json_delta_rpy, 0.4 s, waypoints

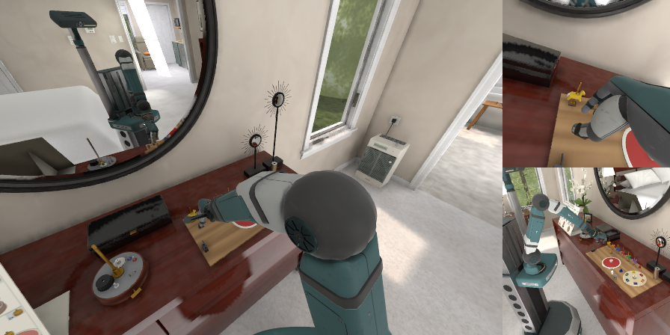R 466 371 83, -6 34 -94, 96 26 3, 13, tips 15 27 125, 15 67 126, 6 43 74. Base. Camera 27 173 675, 80 0 -60, 0 -100 0

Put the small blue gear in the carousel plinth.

{"arm": {"position": {"x": 75.2, "y": -133.2, "z": -6.3}, "rotation": {"roll": 5.4, "pitch": 2.0, "yaw": -21.6}, "thumb": {"thumb_x": 0.1, "thumb_y": -0.2, "thumb_z": 0.0}, "index": {"index_x": -0.1, "index_y": -0.1, "index_z": 0.0}, "middle": {"middle_x": -0.1, "middle_y": 0.1, "middle_z": -0.6}}, "base": {"forward": 0.3, "left": 0.0, "turn_left": 0.0}}
